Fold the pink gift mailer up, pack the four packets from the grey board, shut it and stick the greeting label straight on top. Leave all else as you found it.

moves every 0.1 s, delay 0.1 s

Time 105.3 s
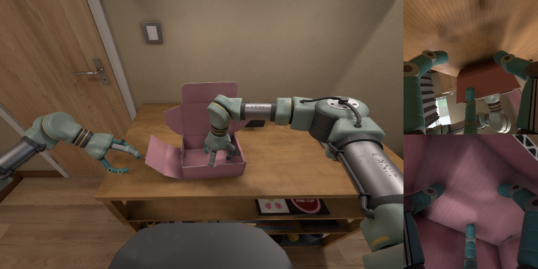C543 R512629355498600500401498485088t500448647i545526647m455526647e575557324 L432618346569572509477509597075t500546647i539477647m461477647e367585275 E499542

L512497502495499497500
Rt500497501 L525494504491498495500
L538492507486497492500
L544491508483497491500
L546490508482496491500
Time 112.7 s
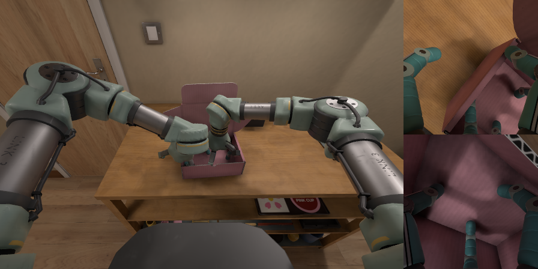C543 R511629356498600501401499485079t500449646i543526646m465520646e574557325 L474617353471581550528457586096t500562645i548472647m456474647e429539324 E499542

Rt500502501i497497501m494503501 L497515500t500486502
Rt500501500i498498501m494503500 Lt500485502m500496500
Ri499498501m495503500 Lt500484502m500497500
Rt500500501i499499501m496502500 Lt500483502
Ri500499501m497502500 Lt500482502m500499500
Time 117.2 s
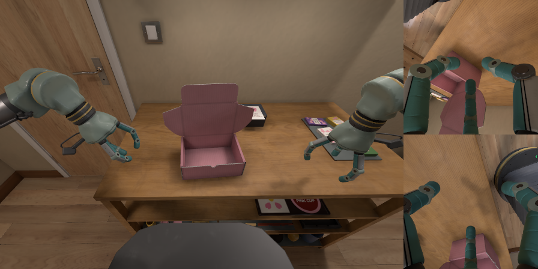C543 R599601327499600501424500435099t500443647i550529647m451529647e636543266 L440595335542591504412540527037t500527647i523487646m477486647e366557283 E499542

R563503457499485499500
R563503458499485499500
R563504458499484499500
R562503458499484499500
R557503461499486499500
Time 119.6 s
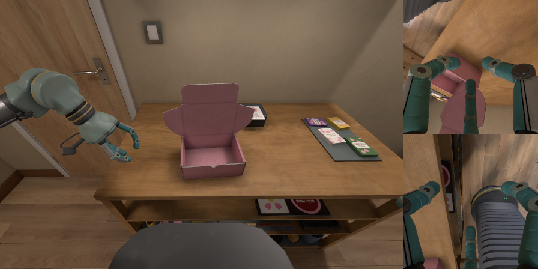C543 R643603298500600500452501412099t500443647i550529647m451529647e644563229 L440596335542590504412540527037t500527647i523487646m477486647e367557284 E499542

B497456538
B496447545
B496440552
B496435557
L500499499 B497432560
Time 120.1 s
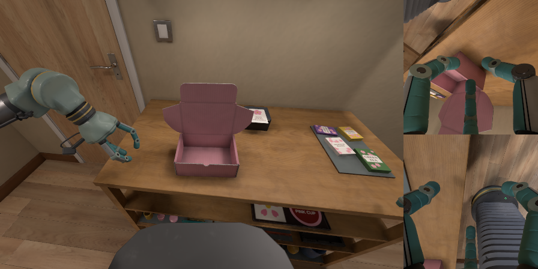C543 R643603298500600500452500412099t500443647i550529647m451529647e643563230 L440595335542591504412540527037t500527647i523487646m477486647e366557284 E499542

B497430561
B497430561
B497432560
B497436557
B497441552
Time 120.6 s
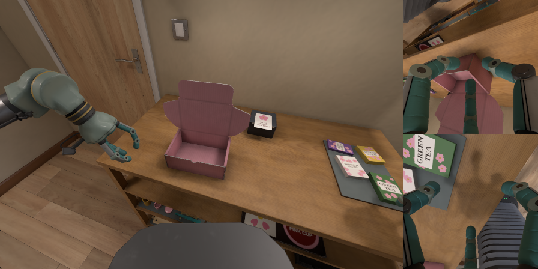C543 R642604298500600500452500412099t500443647i550529647m451529647e642563230 L439595335542591504412540527037t500527647i523487646m477486647e365557284 E499542

B496448545
B497457537
B497467529
B498478520
B499489511
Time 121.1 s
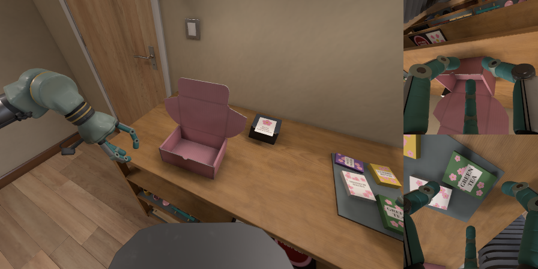C543 R642604298500600500452500412099t500443647i550529647m451529647e641563230 L438595335542591504412539527037t500527647i523487646m477486647e364557284 E499542

hold
hold
hold
hold
L502498498500500500500
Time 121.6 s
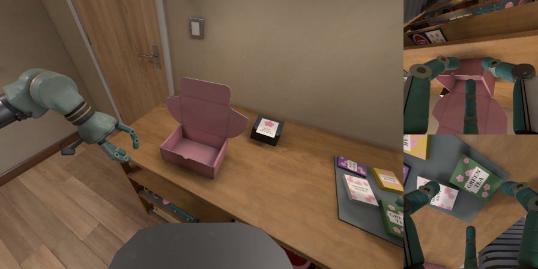C543 R642603298500600500452500412099t500443647i550529647m451529647e643563229 L439596335542591504412540527037t500527647i523487646m477486647e366557283 E499542

hold
hold
hold
hold
E488500
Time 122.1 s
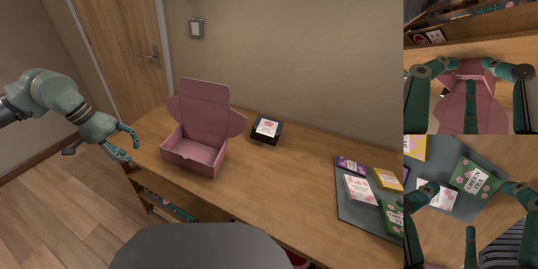C543 R642604298500600500452500412099t500443647i550529647m451529647e642563229 L439595335542591504412540527037t500527647i523487646m477486647e366557283 E499542

E462500
E428500
E400500
E390500
E402500
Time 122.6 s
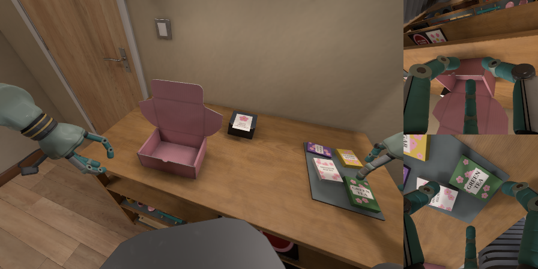C543 R625604327500600500472500404099t500443647i550529647m451529647e639563260 L418595320541591513409540508037t500527647i523487646m477486647e357557254 E487542

E433500
hold
hold
hold
hold
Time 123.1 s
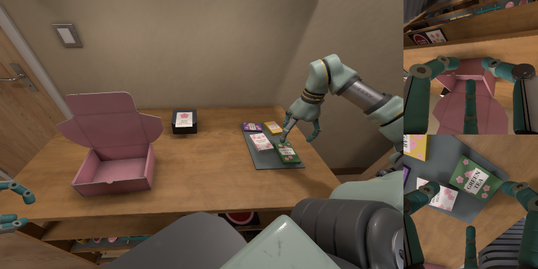C543 R584604365500600500506500400099t500443647i550529647m451529647e620563307 L393595288534591526411540476037t500527647i523487646m477486647e358557205 E467542

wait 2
R502510499
R504523501500501500500
R507539502
R508548502
R506548501500501500500e501510496
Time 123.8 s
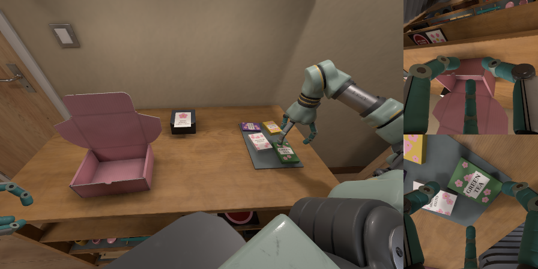C543 R585609366500600500506500400099t500443647i550529647m451529647e621564307 L392596287534591526412540476037t500527647i523487646m477486647e358557205 E467542

R504542500e500509498
R502531499
R501522499
R500512499
hold
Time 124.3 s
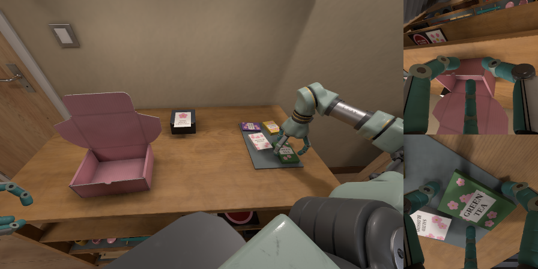C543 R586625366500600500505500400099t500442647i550529647m451529647e621567305 L392595287534591526412540475037t500527647i523487646m477486647e358557204 E467542

hold
R500499499t500505500i497498500m504498500
Rt500513500i490494500m510494500
Rm510494500
Ri490494500m510494500
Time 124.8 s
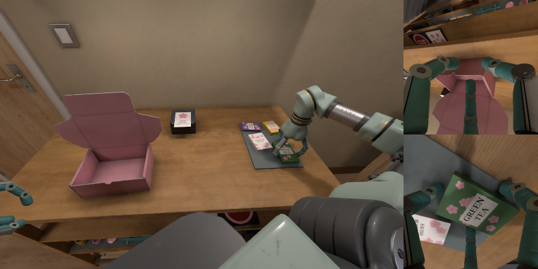C543 R586627366500600500505500400086t500450647i545526647m456525647e621568305 L392595287534591526412540476037t500527647i523487646m477486647e358557205 E467542

Rt500499500i499500500m501499500
Rt500502499i495497499m505497499
Rt500506499i491495499m509495499
Rt500507499i490495498m510495498
Rt500510499i487493498m513493498
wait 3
R499487498m513493498e499493502
R497475498
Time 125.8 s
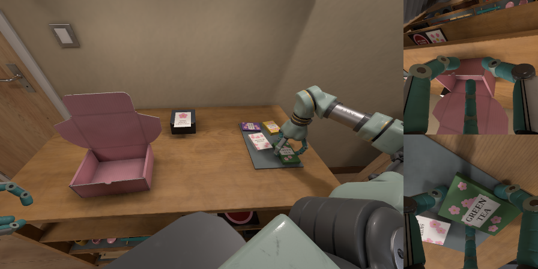C543 R586627366500600500505500400076t500455646i540523646m460523646e621568305 L392595287534591526412540476037t500527647i523487646m477486647e358557205 E467542

R491457498500501500500
R483447495500504500500
R466450492500510500500
R450461487500517500500
R438476484499522500500i487495498m513494498
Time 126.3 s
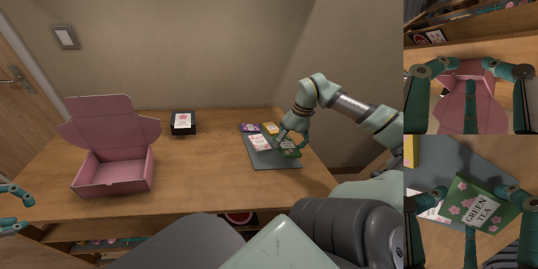C543 R582615366500600500502500400076t500455646i541522646m460522646e620565307 L392597287534591526412540475037t500527647i523487646m477486647e358558204 E467542

R432486482499525500500
R431492482500526500500
R430494482500526500500
R431495481500527500500
R430494481500527501500e462467540
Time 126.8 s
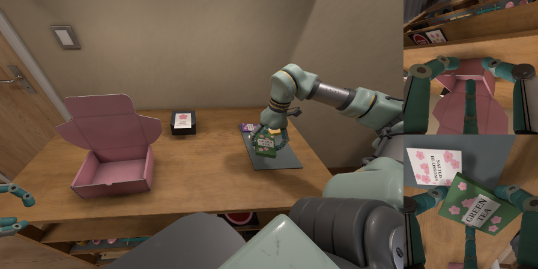C543 R556609360501600500470501405076t500455647i540523646m460523646e613556319 L392597287534591526412540475037t500527647i523487646m477486647e358558204 E467542

R430494482500527501500e456467541
R430494482500527501500e450468541
R431494482500527501500e445473540
R431495482500527501500e442477538
R430495482500527501500
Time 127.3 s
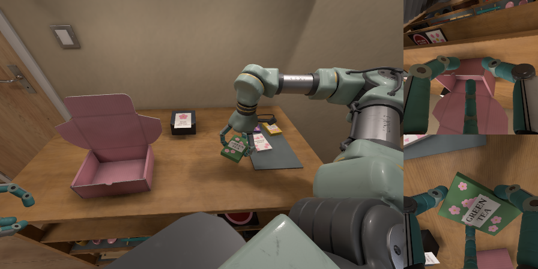C543 R529607353501600500438501421076t500455647i540523646m460523646e596543335 L392597287534591526412540475037t500527647i523487646m477486647e358557204 E467542

R429495482500527501500
R427495483500526501500
R426496483500524501500
R425497485500522501500
R425497486500520501500e422497517
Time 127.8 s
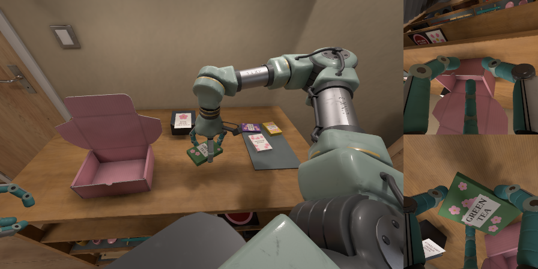C543 R501605346501600501415501448076t500455647i540523646m460523646e570537348 L393597287534591526412540475037t500527647i523487646m477486647e358558204 E467542

R425497488500518501500e421496511
R425498489500516501500
R425498491500514501500
R425499492500512501500
R425499494500510501500i487496498m514495498
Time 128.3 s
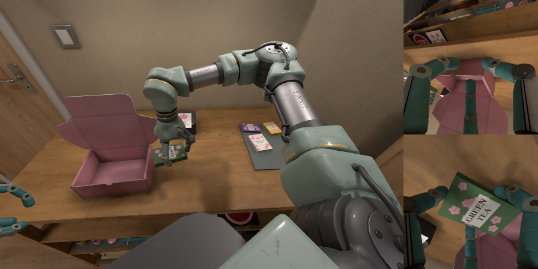C543 R471605342501600500405501470076t500455647i540523646m460523646e539536352 L393597287534591526412540476037t500527647i523487646m477486647e358557204 E467542

R425500494500509501500
R426500495500508501500
R429500495500508501500
R437499495500507501500
R449499496501505501500
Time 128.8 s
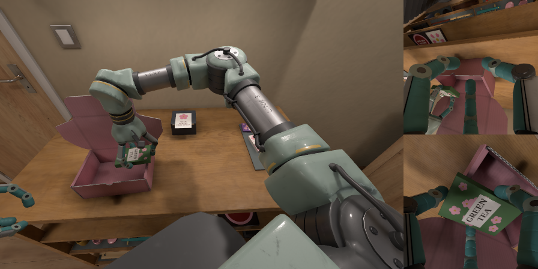C543 R441605340501600500402501483076t500456646i540524646m460523646e510538347 L393597287534591526412540476037t500527647i523487646m477486647e359557204 E467542

R468499497501503501500
hold
R496499500
hold
hold
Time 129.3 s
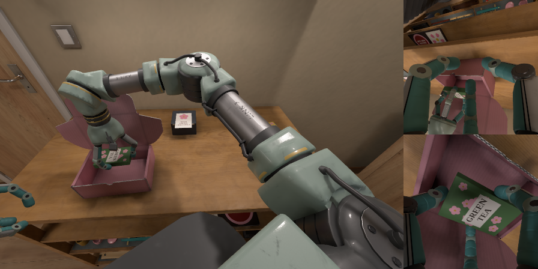C543 R427606339500600500401500487076t500456646i540524646m460523646e498539342 L393597287534590526412540476037t500527647i523487646m477486647e359557204 E467542

hold
R500510498
R500522498
R499539497
R498548497
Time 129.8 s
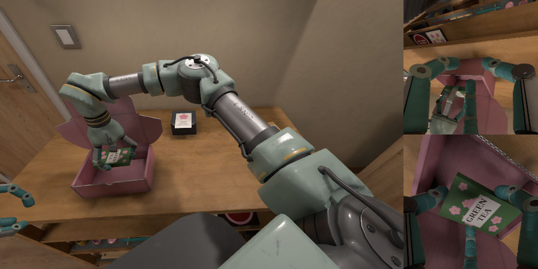C543 R426608339500600500401500487076t500456646i540524646m460523646e497541342 L393597287534590526412540476037t500527647i523487646m477486647e359557204 E467542

R498550498
R499545498
R500534499
R501523499t500506499i490497499m510496499
R502512499t500502500i496499500m503499500
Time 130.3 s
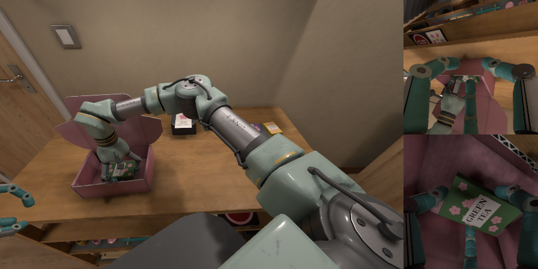C543 R425626338500600500401500487076t500456646i540524646m460523646e495553342 L393597287534590526412540476037t500527647i523487646m477486647e359557204 E467542

R502505499t500499500i501500500m499500500
Rt500498500i502501500m498501500
Rt500496500i503501500m498501500
Rt500495500i503502500m497502500
Rt500493500i505503500m495503500
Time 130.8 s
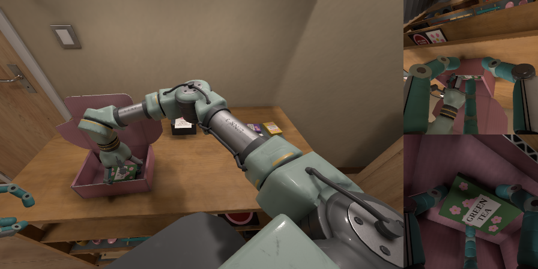C543 R425630338500600500401500487081t500453647i543525647m457524647e495555342 L393597287534590526412540476037t500527647i523487646m477486647e359557204 E467542

Ri503502500m497502500
hold
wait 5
R502499500
R503499500
hold
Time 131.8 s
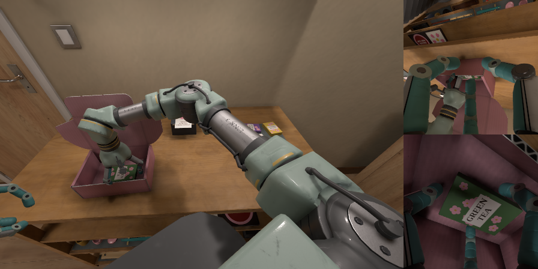C543 R426630338500600500401500487091t500447647i546527647m454526647e495555342 L393597287534590526412540476037t500527647i523487646m477486647e359557204 E467542

hold
hold
hold
R502486500
R502471499
R503451499
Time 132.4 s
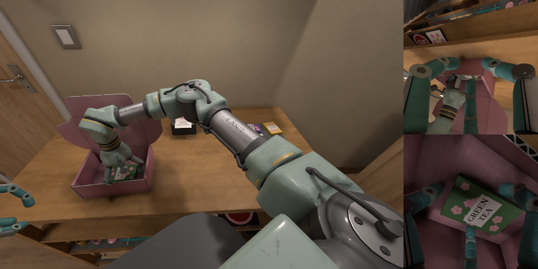C543 R426629338500600500401500487091t500447647i546527647m454526647e495555342 L393597287534590526412540476037t500527647i523487646m477486647e359557204 E467542

R506440497t500496500i504502500m496502500
R519440498500497500500
R535448500500494500500t500496500m497502500
R553465502499491500500
R566481504499488500500
